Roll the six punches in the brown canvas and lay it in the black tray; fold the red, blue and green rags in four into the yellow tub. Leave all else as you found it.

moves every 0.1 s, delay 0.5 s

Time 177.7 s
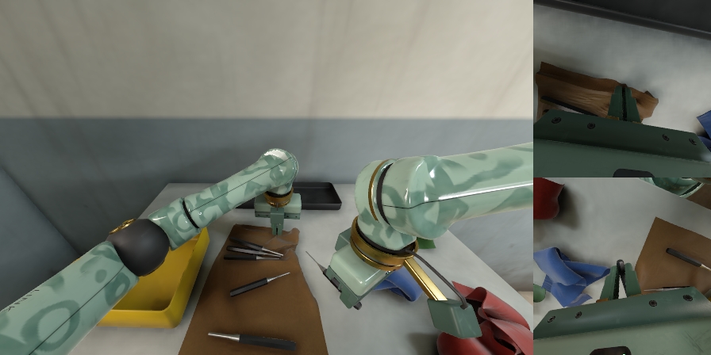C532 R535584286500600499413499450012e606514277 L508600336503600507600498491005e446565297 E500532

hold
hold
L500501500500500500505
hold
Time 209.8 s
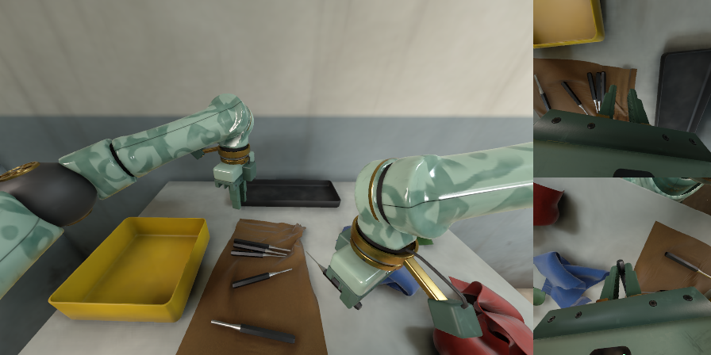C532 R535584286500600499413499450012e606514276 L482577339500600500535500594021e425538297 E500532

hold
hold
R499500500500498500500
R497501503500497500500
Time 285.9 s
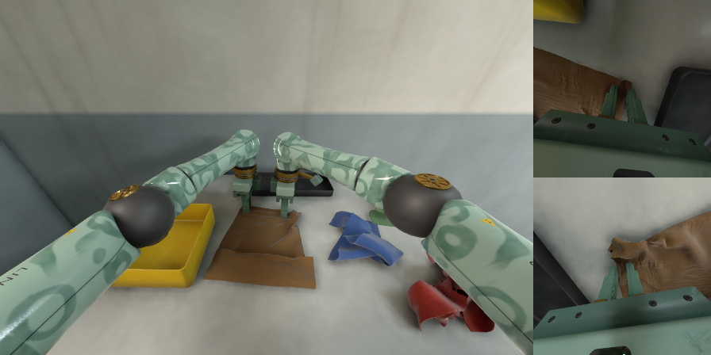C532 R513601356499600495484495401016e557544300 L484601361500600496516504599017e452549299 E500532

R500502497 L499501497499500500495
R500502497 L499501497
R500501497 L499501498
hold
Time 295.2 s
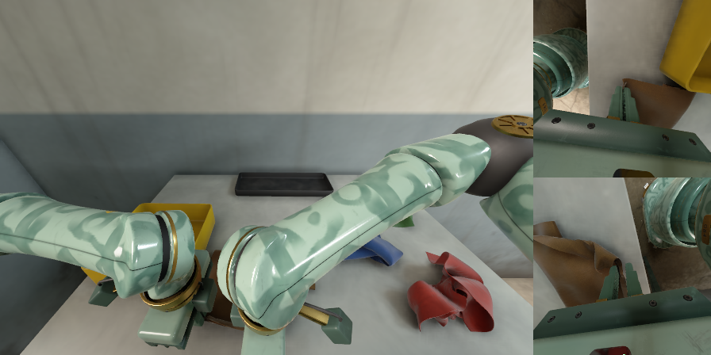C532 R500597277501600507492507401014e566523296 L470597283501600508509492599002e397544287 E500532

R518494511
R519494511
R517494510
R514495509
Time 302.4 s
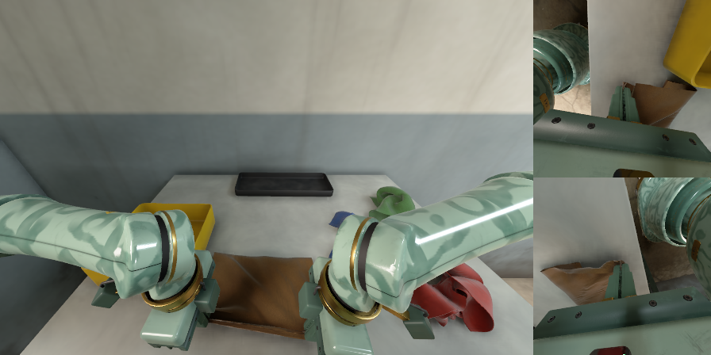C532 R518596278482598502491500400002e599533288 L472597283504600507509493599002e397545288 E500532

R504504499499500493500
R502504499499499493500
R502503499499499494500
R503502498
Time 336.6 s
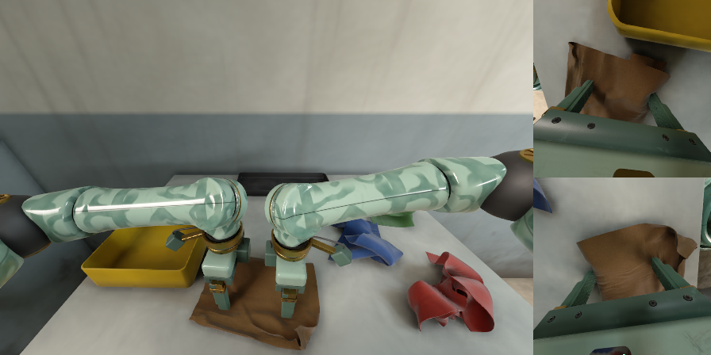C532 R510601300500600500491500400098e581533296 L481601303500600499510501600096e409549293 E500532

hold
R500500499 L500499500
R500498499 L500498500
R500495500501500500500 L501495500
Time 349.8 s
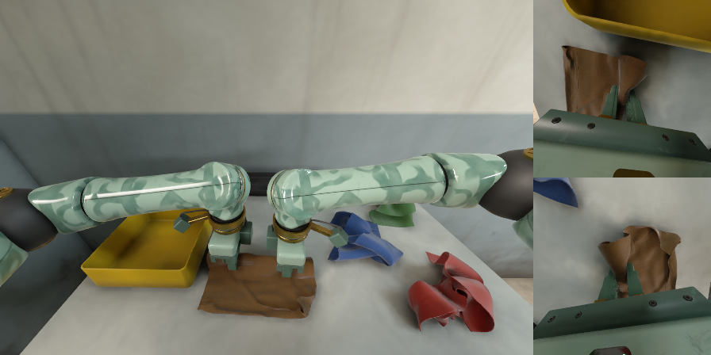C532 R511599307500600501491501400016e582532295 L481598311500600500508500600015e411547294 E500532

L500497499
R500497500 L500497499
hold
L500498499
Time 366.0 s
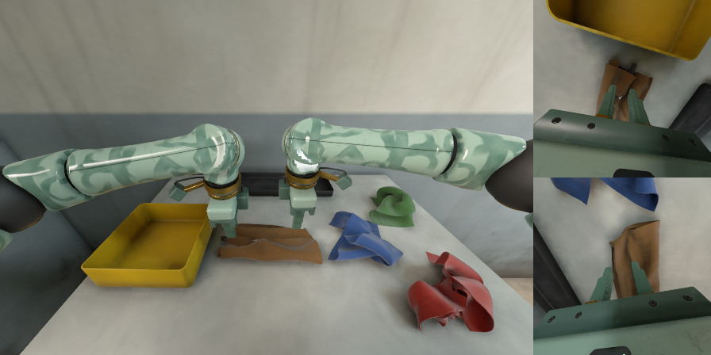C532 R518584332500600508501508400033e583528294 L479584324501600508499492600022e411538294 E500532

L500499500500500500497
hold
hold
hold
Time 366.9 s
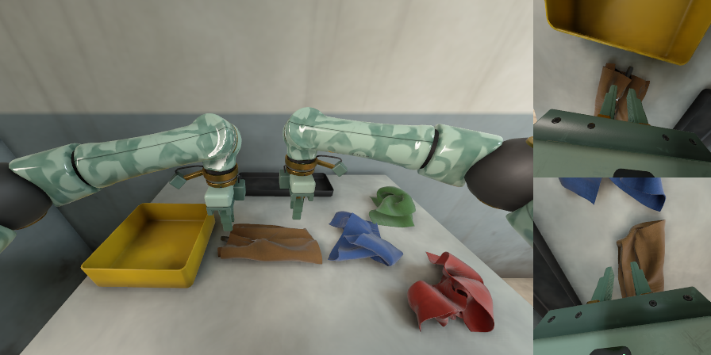C532 R518583336500600500501500400030e578529296 L477583326500600500500500600019e412537294 E500532

L484507504500500508494
L484509504500500508500
L486511503500500507500
L491515501
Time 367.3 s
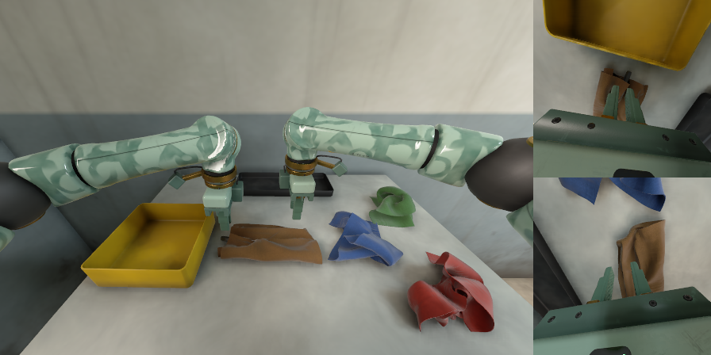C532 R518583336500600500501500400030e578529296 L474584327496600500500500600006e412536294 E500532

L495519500501500502500
L498520500
L499517500
L499512499
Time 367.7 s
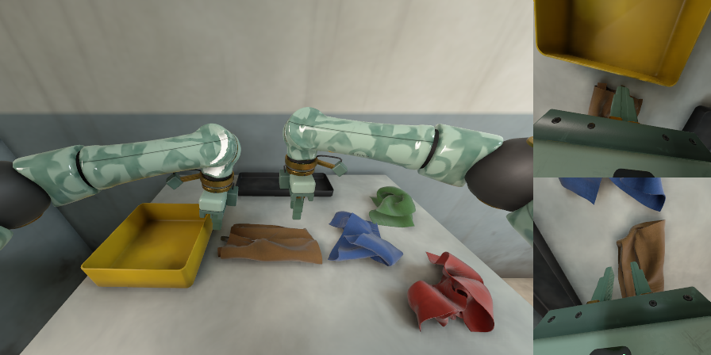C532 R518583336500600500501500400030e578529296 L468588329485599500500500600000e412536294 E500532

L499508499
hold
hold
hold
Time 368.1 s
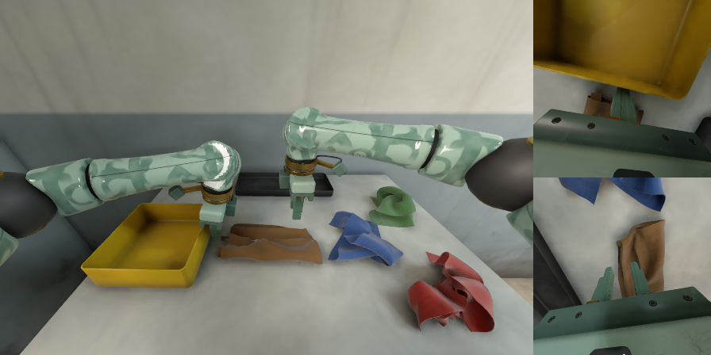C532 R518583336500600500501500400030e578529296 L466596329482598500500500600000e412540295 E500532

hold
hold
L500500499500500499500
L501500499
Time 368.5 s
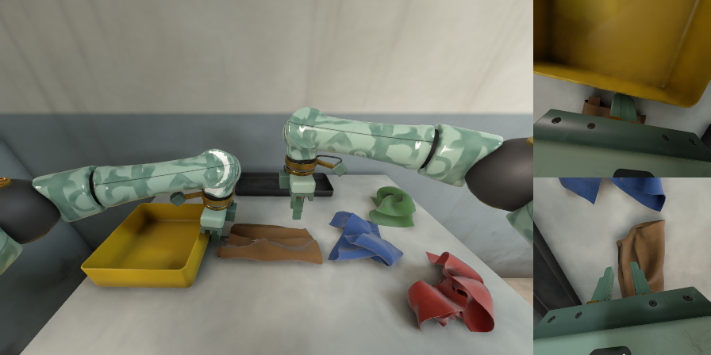C532 R518583336500600500501500400030e578529296 L466599329482598500500500600000e412543295 E500532

L502500500500500498500
L503499500500500497500
L503499499500500497500
L504500499500500496500e498507499
L504500499500500496500e498508499
L504500499500500496500
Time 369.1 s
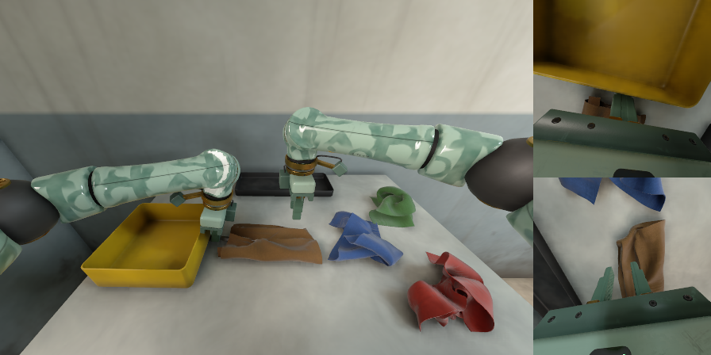C532 R518583336500600500501500400030e578529296 L466599329484599500500500600000e411543294 E500532

L505500500500500496500
L505500500500500496500
L504499499500500496500
L504499499500500496500
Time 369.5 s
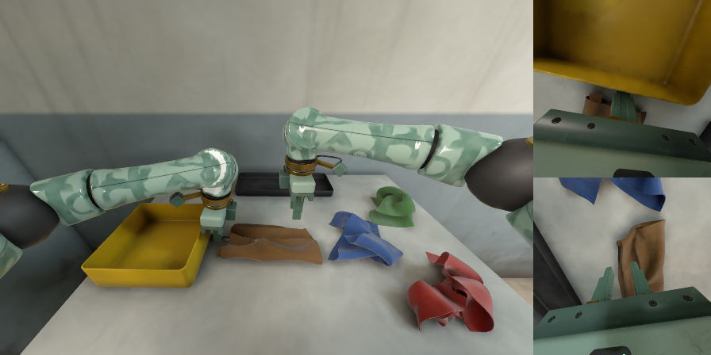C532 R518583337500600500501500400030e578529296 L467600330489599500500500600000e410545294 E500532

L504499499500500496500
L504500499500500496500
L504499499500500496500
L504499500500500496500
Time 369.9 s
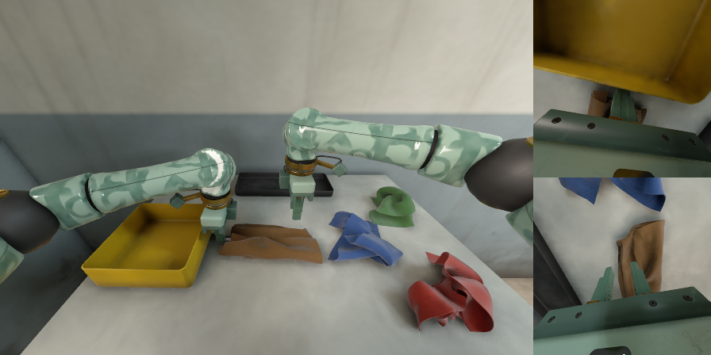C532 R518583337500600500501500400030e578529296 L469600330494600500500500600000e409547294 E500532

L503499500500500496500
L503500499500500496500
L504500499500500496500
L504499499500500496500
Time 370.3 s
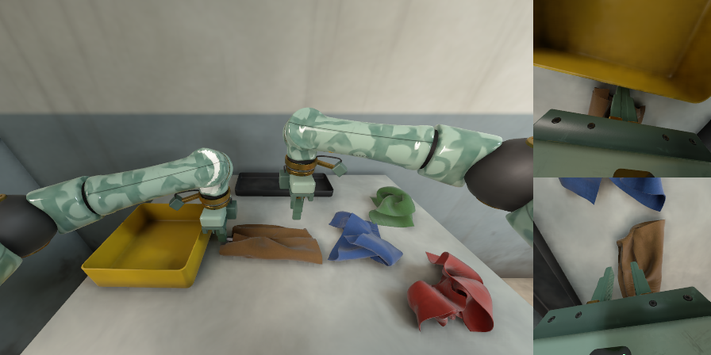C532 R518583337500600500501500400030e578529296 L471600329500600500500500600000e408549293 E500532

L503499499500500496500
L503499499500500496500
L503499500500500496500
L503499500500500496500
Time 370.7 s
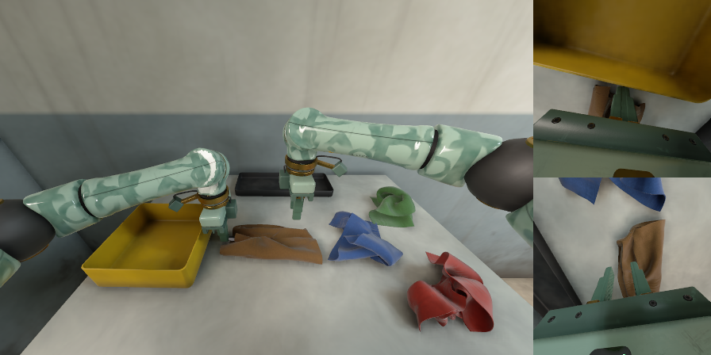C532 R518583337500600500501500400030e578529296 L472600329506600500500500600000e407551293 E500532

L504499499500500496500
L504499499501500496500
L503500499501499496500
L502500499500500497500
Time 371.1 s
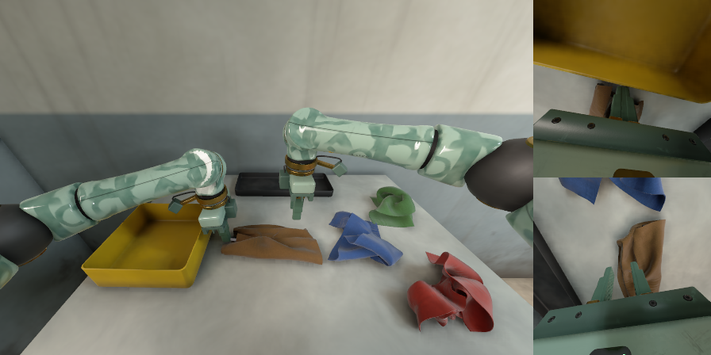C532 R518583337500600500501500400030e578529296 L474599329512599499500501600000e406552292 E500532

L502499499500500498500
L502499499500500498500
hold
hold
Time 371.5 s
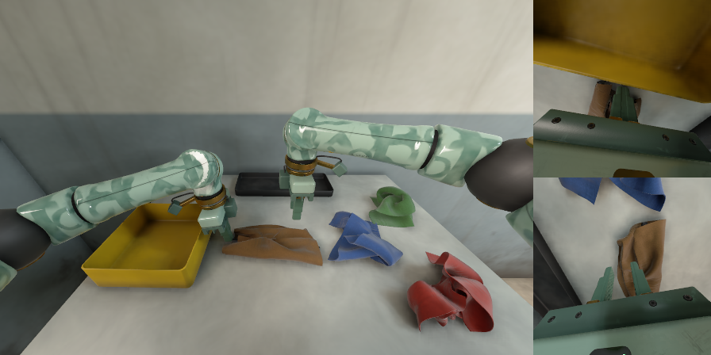C532 R518583337500600500501500400030e578529296 L475599330518598500500500600000e405554291 E500532

hold
hold
hold
hold
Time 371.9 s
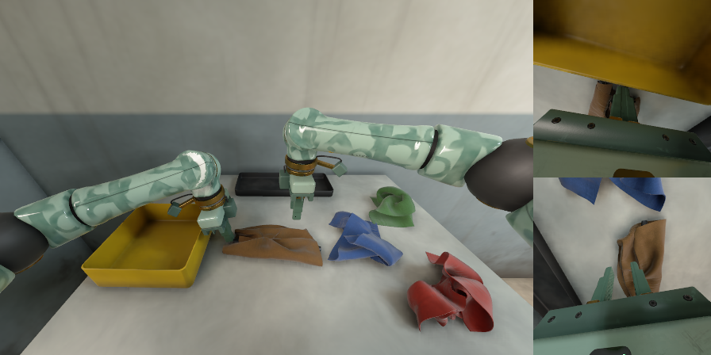C532 R518583337500600500501500400030e578529296 L475599329521598500500500600000e404555290 E500532

L499498500500500501500
L498496500500500502510
L497491500500500504506
L497487500500500505500
L499483501500500506506
L501481502500500507513
L505483505500500507500
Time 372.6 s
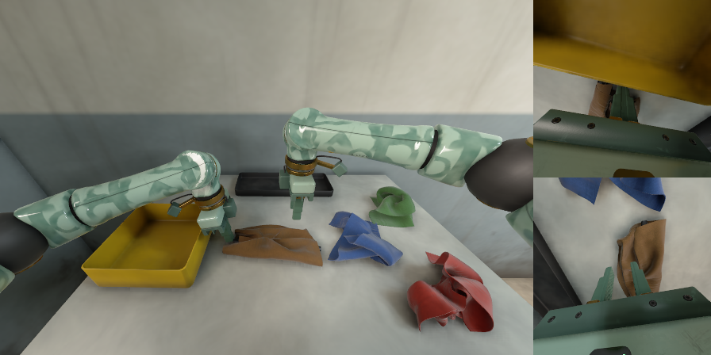C532 R518583337500600500501500400030e578529296 L475599329520598500500500600000e404555290 E500532

L509487508500500506507
L512492512500500505500
L514495513500500504506
L513497513500500503500
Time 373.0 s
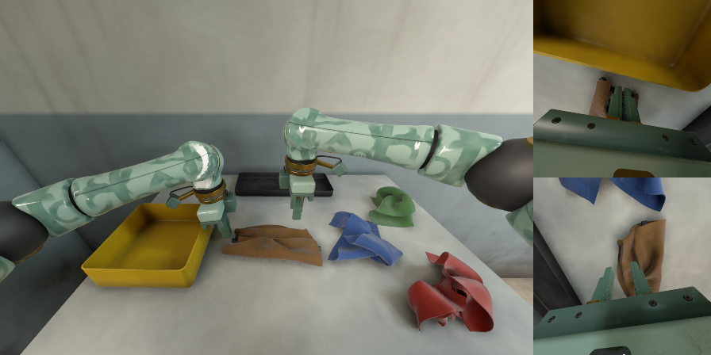C532 R518583337500600500501500400030e578529296 L474594330514599500500500600007e406550292 E500532

L512498511501500503500
L508498508501500502500
L505498505
L503499502
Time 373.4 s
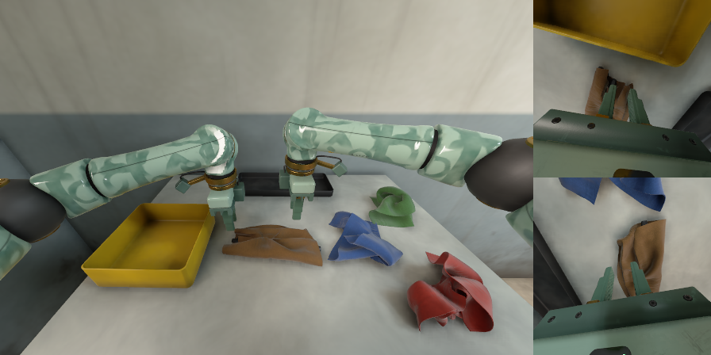C532 R518583337500600500501500400030e578529296 L478589333505600499500501600022e414543296 E500532

L501500500500500500503
hold
L500499499
hold
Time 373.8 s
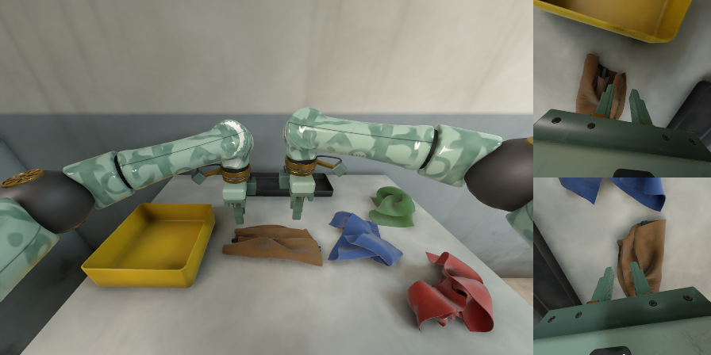C532 R518583337500600500501500400030e578529296 L483588338500600499500501600028e423541298 E500532

hold
hold
R502500498500500501497 L499500498501500500497
R505501496500500502493 L497500496501500499491
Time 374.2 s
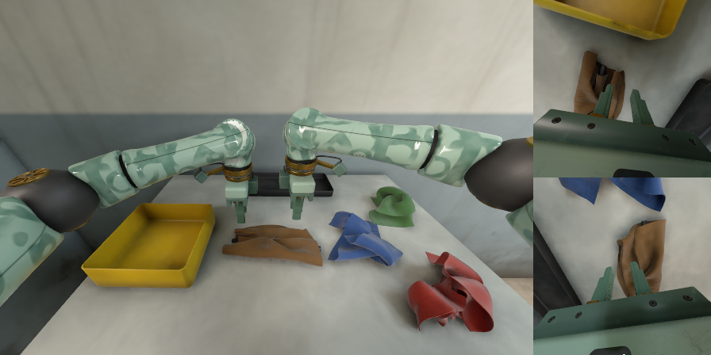C532 R518583337500600500501500400030e578529296 L483588339500600499500501600031e424541298 E500532

R509502493500500503500 L495500494500500498500
R512503490500501504494 L492500492500500497493
R516503488500501505500 L491501490500500496500
R518504487500500505494 L490501489500500496494
R518504486499500506500 L490501489500500496500
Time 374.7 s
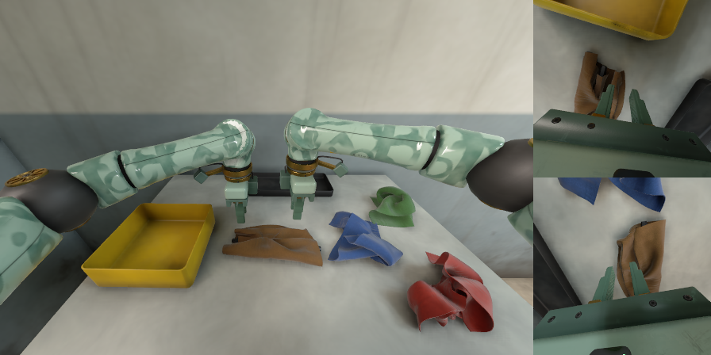C532 R519583336499600500501500400023e579529296 L483588338500600500500500600022e424541298 E500532

R518504486499500506496 L490501489500500496492
R519504486500500506500 L490502490500500496500
R518505487500500506495 L491503490500500496500
R516507488500500505500 L494506492500500496500
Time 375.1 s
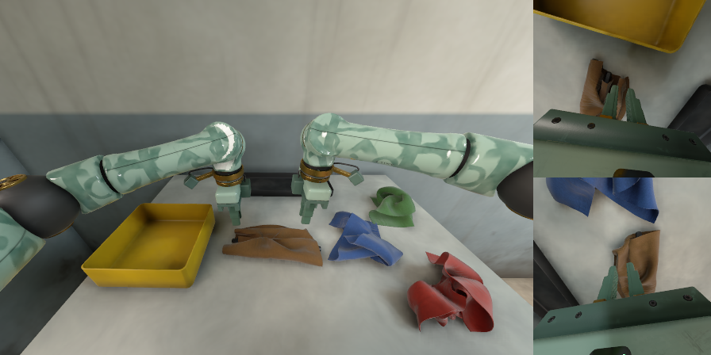C532 R525585332493600500500500400011e588531293 L480589335505600500499500600008e417543297 E500532

R513510489499500505500 L496510495
R508515493499500504500 L498513496499500498500
R504520496500500503500 L499514497
R501520497500500503500 L499514498500500498500
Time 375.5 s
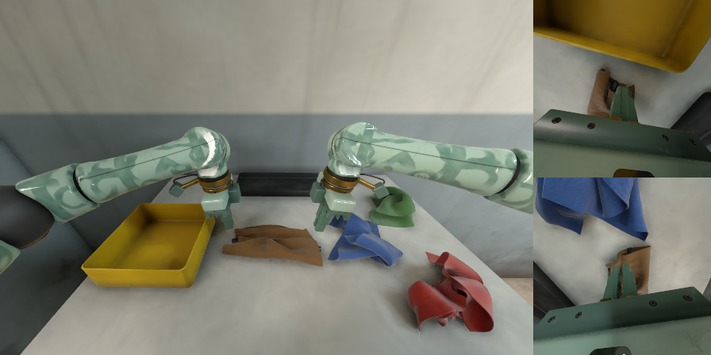C532 R533587326484599500500500400000e601535287 L475590331511599501500499600000e409545294 E500532

R500517497 L500512499
R500513498500500502500 L500509499
R500509499 L500505499
L500502499
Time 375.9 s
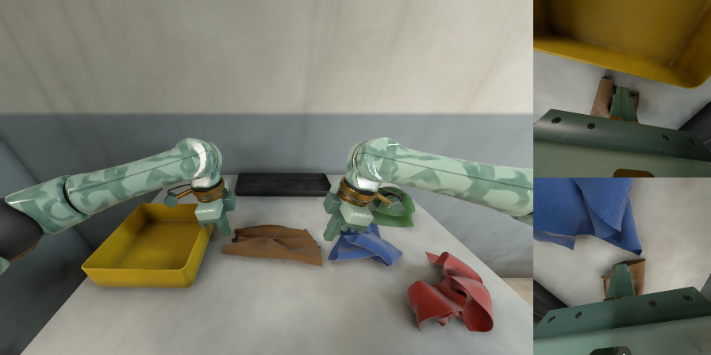C532 R537592323477597500500500400000e609540282 L474594329515599500500500600000e404549291 E500532

hold
hold
hold
hold
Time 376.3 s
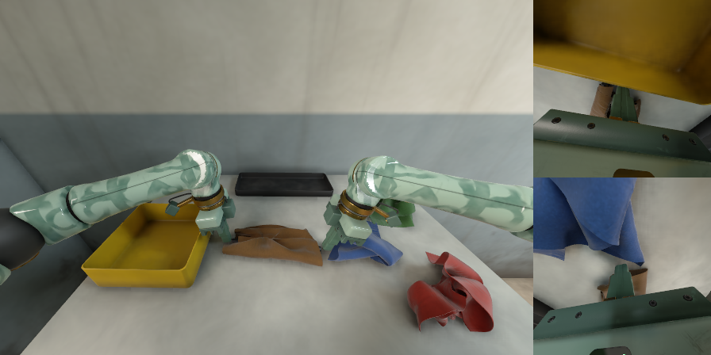C532 R538599322474597500500500400000e611546281 L474599329517599501499499600000e403553291 E500532

R498500500 L501499499
R497500500 L501499499500500499500
R496500499 L502500499
R495499499
R494499499 L502499499
R494499500 L502499499
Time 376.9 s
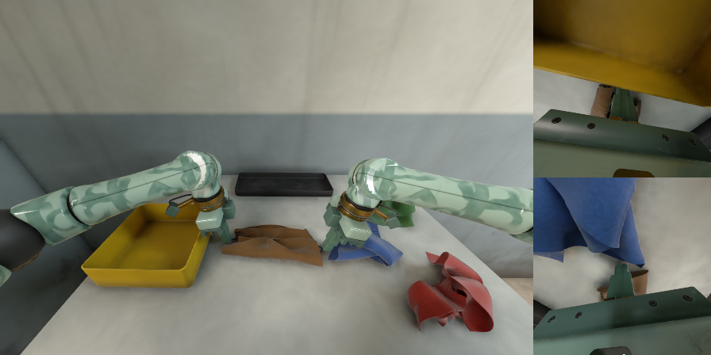C532 R538600322474597500500500400000e611546280 L474600329517599501499499600000e403553290 E500532

R500499499500500500500 L500499499500500500500
hold
hold
hold
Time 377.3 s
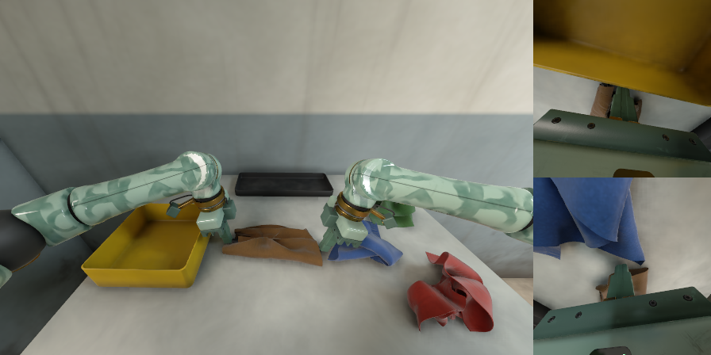C532 R536600322474597500500500400000e610546281 L474600328517598501499500600000e403554290 E500532

hold
hold
hold
R500499500501499500500
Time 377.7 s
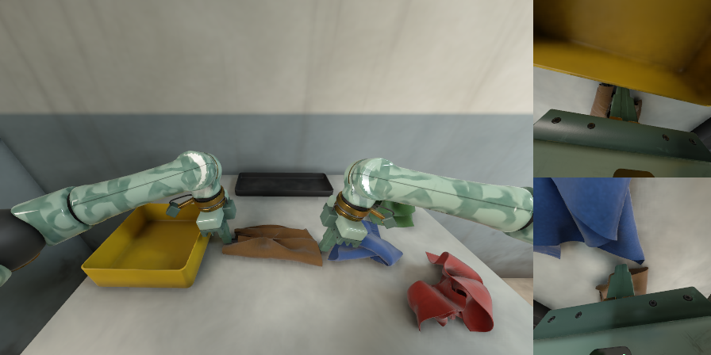C532 R536600322475597500499500400000e610546282 L474599328517599501499499600000e403553291 E500532

R501496500 L498497500500500499500
R502493500500499500510 L497494500499500499510
R502486500500499499507 L497490500499500501506
R500481501500500497506 L499485501500500503508
R498477503500500495500 L501481502500500505500
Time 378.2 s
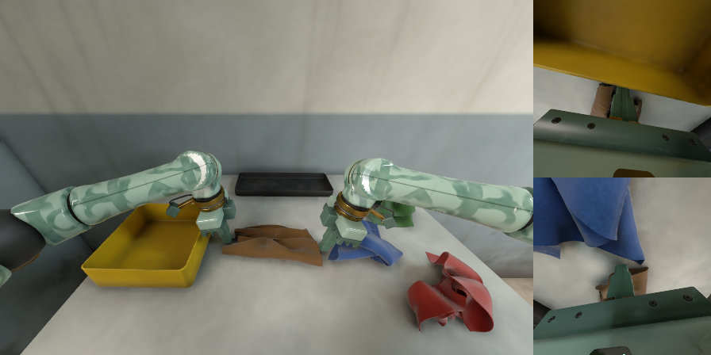C532 R536600322474597500500500400000e610546282 L474599328517599501499499600000e403554291 E500532

R495478505500501494500 L503480503500500506500
R490484509499503493500 L507484505499499505500
R485492512498504493509 L511489508499498504507
R481496516498506494500 L514494511498496504500
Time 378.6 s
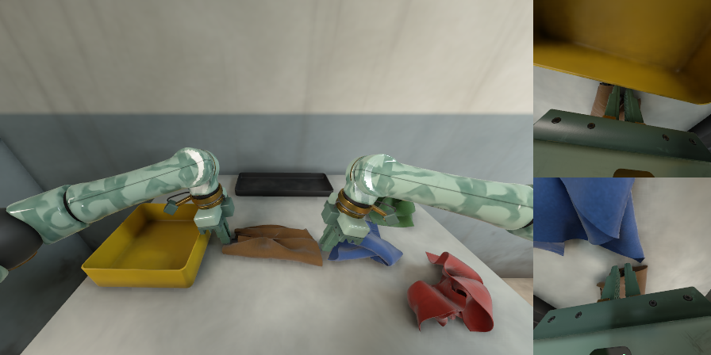C532 R536597322475597500501500400010e610545281 L473597329517599500499500600010e403552290 E500532

R480499517498507494505 L516498512498495504506
R480500516499507494500 L518499512498495503500
R479500516499506494505 L518499513499495503504
R479501516499506495500 L517500512499495503500
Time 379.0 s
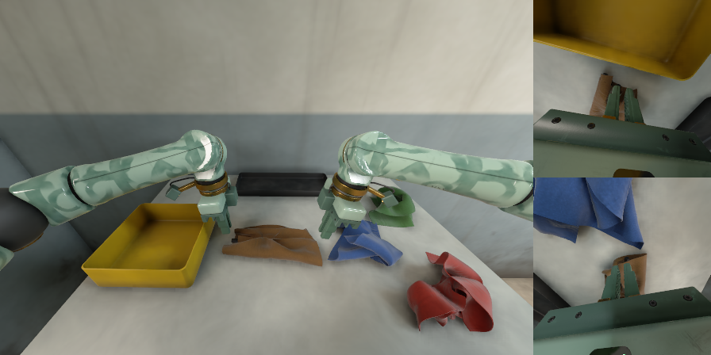C532 R534589325483599500499500400009e604538286 L475590330510600499499501600006e408545293 E500532

R481502515498506495500 L515502510499496503500
R487507511499505496500 L510507507
R493513505 L505511503500499501500
R498513501 L502511500
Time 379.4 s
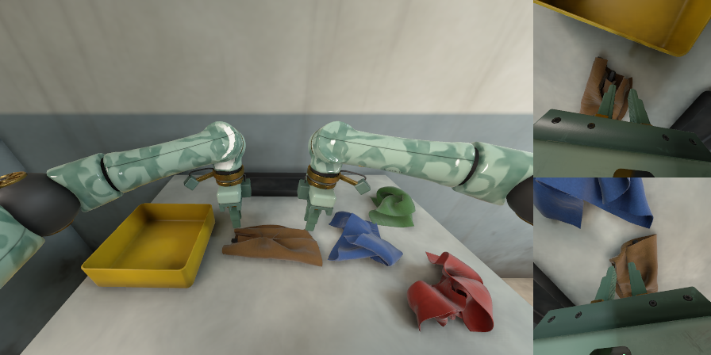C532 R526588332492600497490497401023e590534293 L482589335505600496492504600023e419541297 E500532

R500509500 L500507499
R500504500 L500503499
hold
R500500499
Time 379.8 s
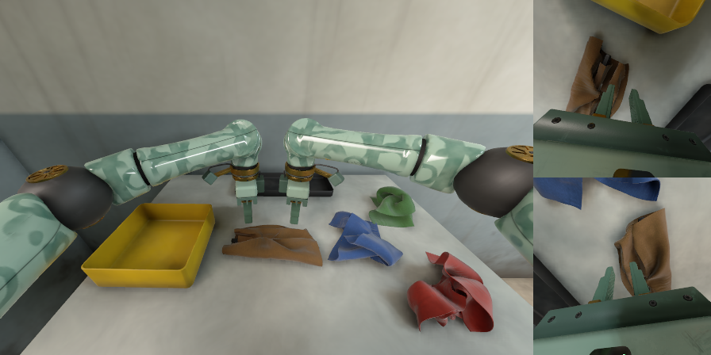C532 R518590338499600495481495402028e576533297 L488590340501600494487506599027e430541299 E500532

hold
L499500500500500500503
R500501500 L499501500
R500503500500501500504 L500503500
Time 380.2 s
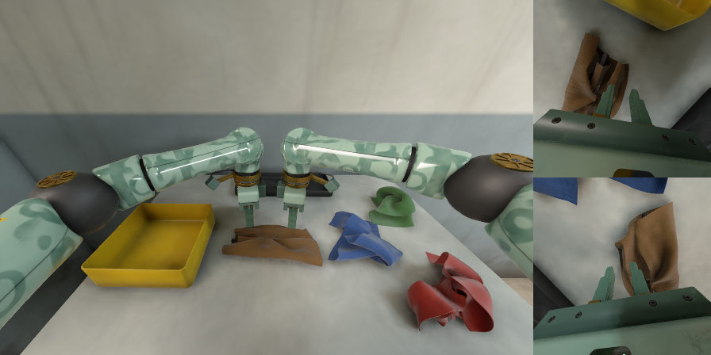C532 R517594339500600495481495402028e575535297 L488594340500600494486506599027e430543299 E500532

R500507500 L500506500
R501510501500500499503 L500509501501500500505
R501510501 L500510502
R500509501500501500500 L500510502
R500508500500501500500 L500508501
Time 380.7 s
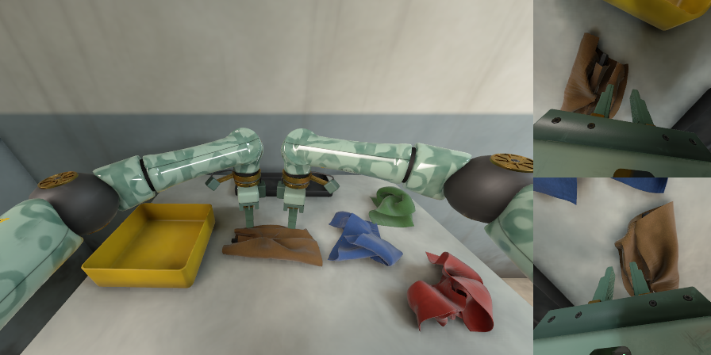C532 R517594339499600495481495402028e576536298 L488594340500600494486506599030e430543299 E500532

R500505500 L500504500
R500502500 L500501499
hold
hold
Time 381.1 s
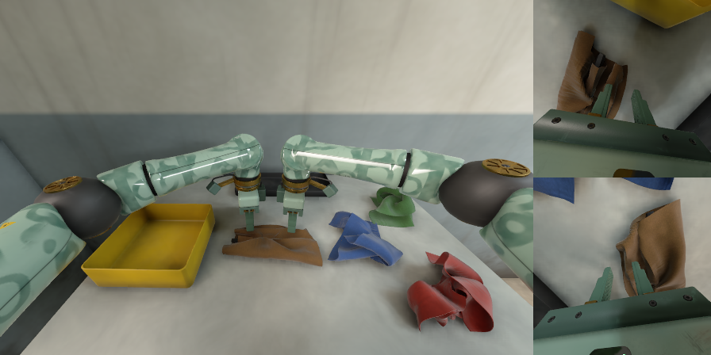C532 R518598339500600495480495402035e575538298 L488598341500600495486505599035e431546299 E500532

hold
hold
R500500499 L500501500
R500501499
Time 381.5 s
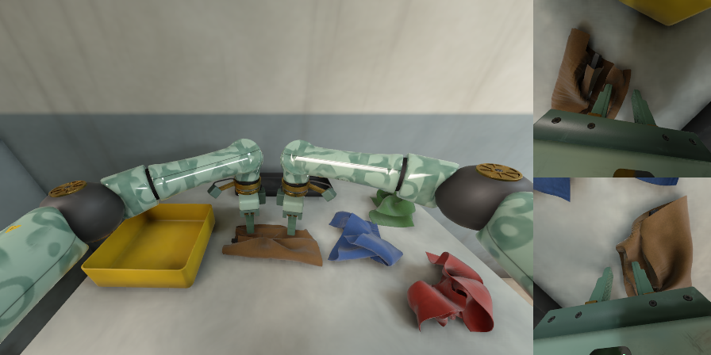C532 R518601340500600495479495402035e575540298 L488600341500600495486505599035e431547299 E500532

R500502499 L500501499
R500502499 L500501499
R500502499 L500502499
R500502499499500500497 L500502499500499500497
R500502498499500500500 L500502498
R499502497500500500496 L500502497
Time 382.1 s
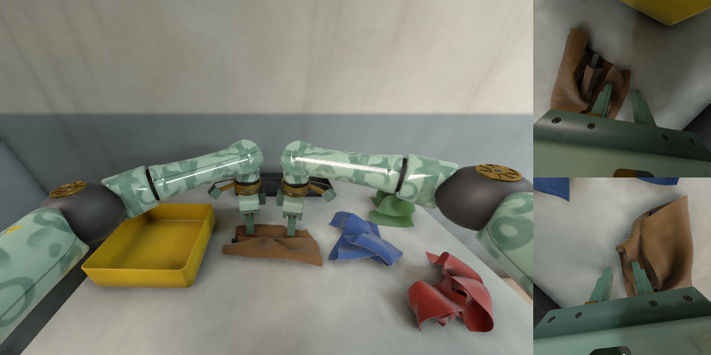C532 R518601340500600495479495402035e575540298 L488601341500600495486505599035e431548299 E500532

R499502496 L500502496
R499501496499500500496 L500501495
R499501495 L500501495499500501491
R499501495499500500495 L500501495499500501487
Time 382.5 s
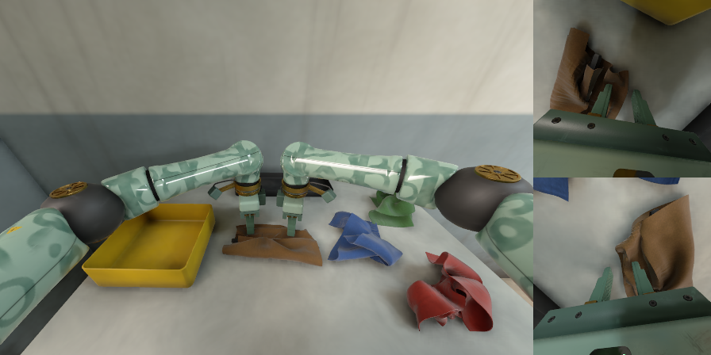C532 R518602340500600495479495402032e575540298 L488601342501600496486504599035e431548299 E500532

R499502495
R499501496499500500496 L500501496499500500494
R499501495 L500501496
R499501496499499500494 L500501496499500500497
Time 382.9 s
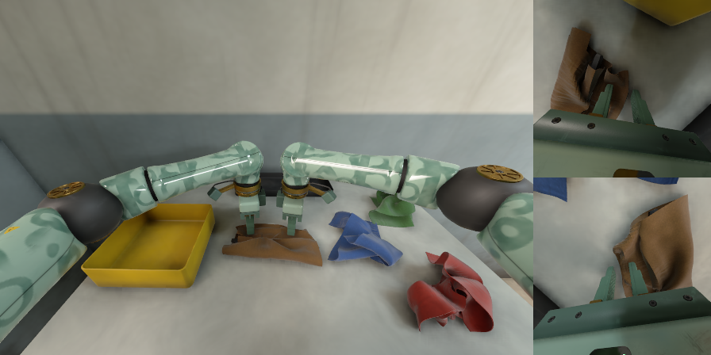C532 R517602339500600495479496402025e575540298 L488601341501600496485504599032e430548299 E500532

R499501496 L500501496
R500501497500500500497 L500501496500500500497
R500501497 L501501496
R500501497500500500495 L501501497500500500495
